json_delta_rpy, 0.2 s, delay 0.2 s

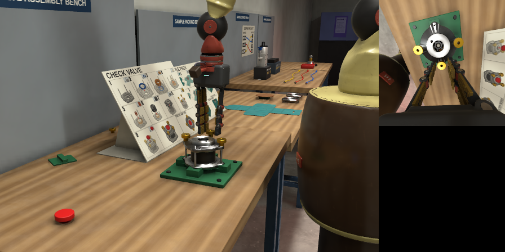R 446 -45 116, 0 0 -100, 88 -47 1, 34. Base. Camera 424 967 390, 8 -96 -26, -100 -8 0

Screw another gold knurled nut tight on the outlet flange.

{"arm": {"position": {"x": 0.0, "y": 0.6, "z": 0.3}, "rotation": {"roll": 0.0, "pitch": 0.0, "yaw": 23.8}}}
